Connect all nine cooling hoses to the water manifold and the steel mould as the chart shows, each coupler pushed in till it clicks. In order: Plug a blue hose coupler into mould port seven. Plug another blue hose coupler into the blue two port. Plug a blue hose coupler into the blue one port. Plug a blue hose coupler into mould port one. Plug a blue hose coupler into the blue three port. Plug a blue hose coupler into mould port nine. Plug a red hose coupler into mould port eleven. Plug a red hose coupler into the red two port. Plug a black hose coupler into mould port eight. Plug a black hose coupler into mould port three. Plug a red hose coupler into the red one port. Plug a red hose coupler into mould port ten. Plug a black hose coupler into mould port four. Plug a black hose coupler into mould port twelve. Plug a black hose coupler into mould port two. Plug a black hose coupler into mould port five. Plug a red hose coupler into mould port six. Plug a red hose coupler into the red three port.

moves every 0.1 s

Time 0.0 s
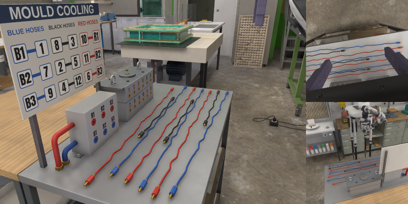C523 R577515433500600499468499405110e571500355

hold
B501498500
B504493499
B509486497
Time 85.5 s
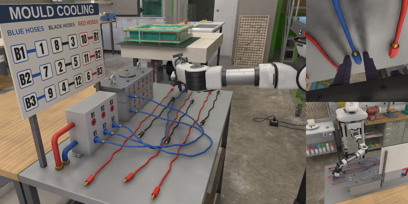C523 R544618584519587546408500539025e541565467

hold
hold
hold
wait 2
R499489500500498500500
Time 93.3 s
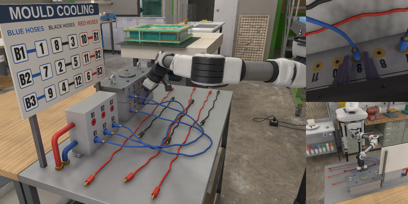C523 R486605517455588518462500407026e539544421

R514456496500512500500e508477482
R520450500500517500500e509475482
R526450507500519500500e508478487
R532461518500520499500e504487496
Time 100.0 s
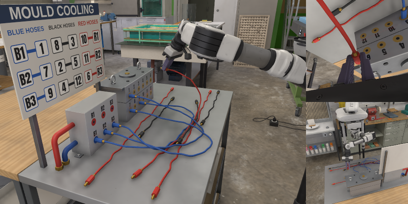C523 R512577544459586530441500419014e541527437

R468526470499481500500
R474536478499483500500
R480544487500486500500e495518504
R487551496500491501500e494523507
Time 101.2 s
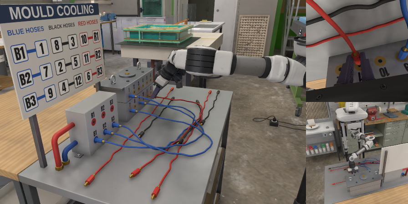C523 R499610538453586519462500407014e537542439

hold
R500499500
hold
hold
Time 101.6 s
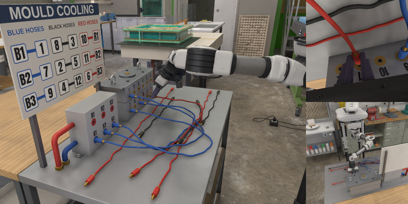C523 R499610538453586519462500407014e537542438

hold
R499500500
R498500501
R496500502
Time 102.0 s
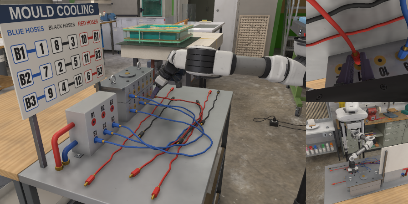C523 R499610538453586519462500407014e537542439

R495500502
R495500502
R495500502
R494500502
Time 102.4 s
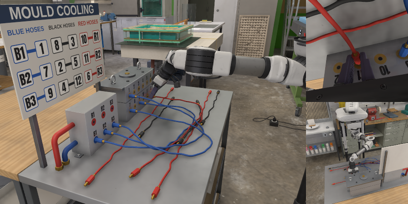C523 R496610539453587519462500407015e537543440

R494500503
R493500503
R493500503
R492500503
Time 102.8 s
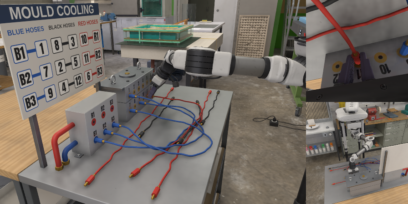C523 R495610539454587518463500407015e537543441

R490500504
R490500504
R490500504
R487500505
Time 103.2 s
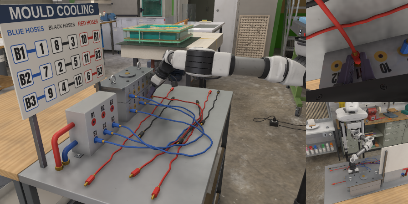C523 R494610540455587518462499407015e537544442

R487500505
R499501500500500500500
R499501501501500502500
hold
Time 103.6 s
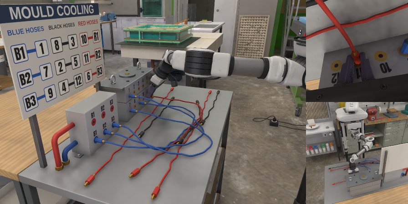C523 R494610540454587518463499407015e537544442

hold
hold
hold
R500500500500500500500
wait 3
R500501500500500500514
R500501500500500500511
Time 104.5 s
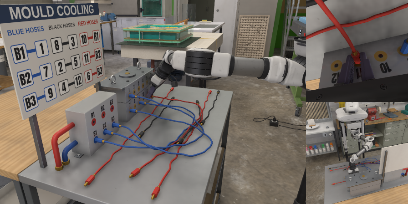C523 R494610540454587518463499407014e537544442

hold
hold
R500499500
R503489499
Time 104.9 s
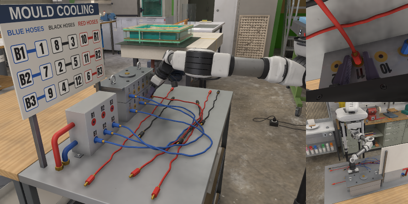C523 R494610540454587518463499407025e537544442

R506477498
R511463495500496500500e503478495
R515453492500490500500e505471497
R515449485500487500500e506469495
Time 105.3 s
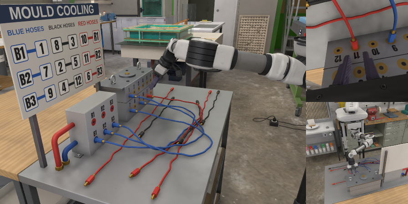C523 R498597538453587515468499405025e538536440

R513452476500486500500e508469486
R506464462500486500500e508475475
R501478450500486500500e508484465
R495491442500486499500e509490458
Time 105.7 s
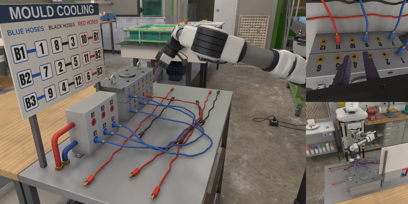C523 R501581524451587506487500401025e541527431

R493497441500487499500e510493458
R493500440500487500500e512496458
R493501440500486500500e513497460
R493501440500486500500e515497461
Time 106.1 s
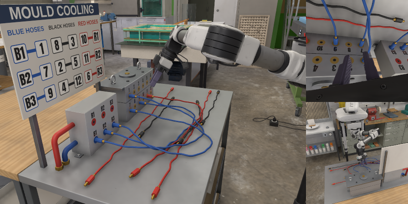C523 R497581497451587496508500400025e546525413

R493500441499486500500e516497463
R493500441499486500500e518497464
R493500441500487500500e520498465
R493500441500487500500e519505465
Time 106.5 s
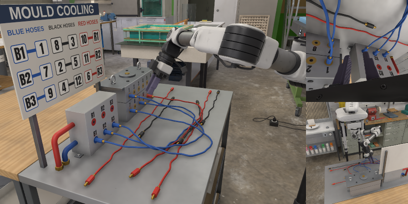C523 R494581473452587487526500404025e553523398

R494501441500486500500e517515466
R494501441500486499500e518514468
R493501441499486500500
R493503441499487500500
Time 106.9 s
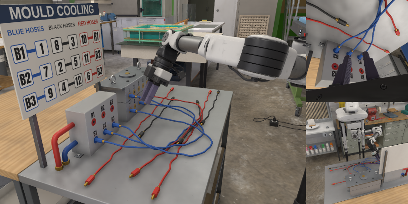C523 R492581449456587478545500410025e561528384

R494507442500487500500e521505476
R493512443500486500500e520506478
R493516444499486500500e517506482
R493522447499487500500e514511484
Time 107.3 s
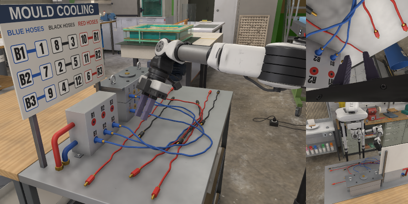C523 R488586426461587470561499421025e569531375

R494527449500487500500e513513485
R494533452500487501500
R494536455499486501500
R495534464499488500500
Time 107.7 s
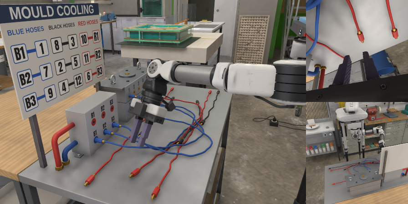C523 R486600407467587463575500433025e573538370

R496527474500491500500
R497516485500495500500e501506498
hold
R500500499
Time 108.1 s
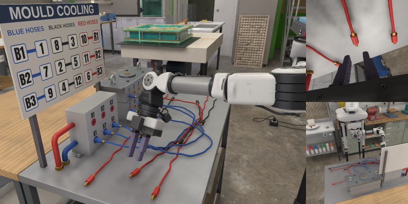C523 R485606401470587461579500438025e573541369

hold
hold
R500506500
R500514500
R500520500500500501500
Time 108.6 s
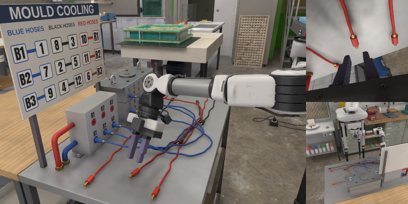C523 R485607401470587461579500438025e573543369

R500522501
R501520501
R501517500e498506501
R500513500
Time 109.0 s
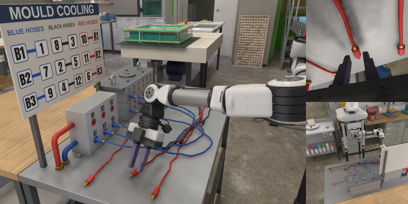C523 R485616401469586461579500438025e572547369

R500511500
R500508500
hold
hold
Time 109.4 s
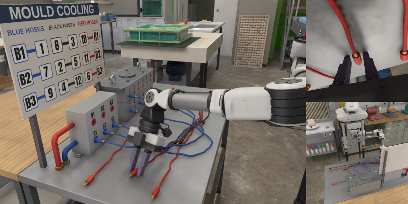C523 R485619401469586461579500438025e572549369

R500501500500500500475
hold
hold
hold
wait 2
